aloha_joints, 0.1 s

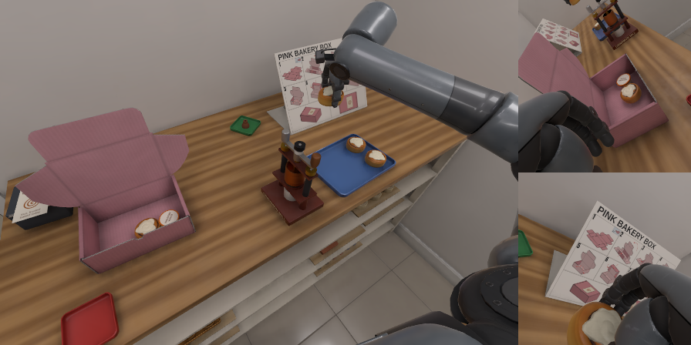R joints 47 77 -38 102 56 -74 49, 652 -388 1126, 1 -8 -100, 97 -25 3, 55, tips 17 11 124, 27 83 125, 6 82 124, -13 40 65. L joints 19 96 -16 94 129 -74 -65, 497 439 1077, 0 1 -100, -36 93 1, 32, tips 16 -22 123, 26 -71 124, 6 -70 125, -15 -71 121. Torso joints 712. Base. Head -17 47. Camera 127 -23 1466, 65 -19 -73, -29 -96 0
[0.336, 1.678, -0.285, 1.642, 2.259, -1.297, -1.138, 0.33, 0.016, -0.022, 0.123, 0.026, -0.071, 0.124, 0.006, -0.070, 0.125, -0.015, -0.071, 0.121, 0.826, 1.342, -0.668, 1.779, 0.971, -1.291, 0.850, 0.57, 0.017, 0.011, 0.124, 0.027, 0.083, 0.125, 0.006, 0.082, 0.124, -0.013, 0.040, 0.065, 0.712, 0.000, 0.000, 0.000, -0.290, 0.824]

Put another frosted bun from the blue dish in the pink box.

[0.336, 1.676, -0.285, 1.641, 2.259, -1.298, -1.139, 0.33, 0.016, -0.022, 0.123, 0.025, -0.070, 0.124, 0.006, -0.070, 0.124, -0.015, -0.071, 0.121, 0.912, 1.335, -0.659, 1.817, 1.050, -1.335, 0.784, 0.56, 0.017, 0.013, 0.124, 0.027, 0.083, 0.125, 0.006, 0.082, 0.124, -0.013, 0.040, 0.065, 0.712, 0.000, 0.000, 0.000, -0.289, 0.824]
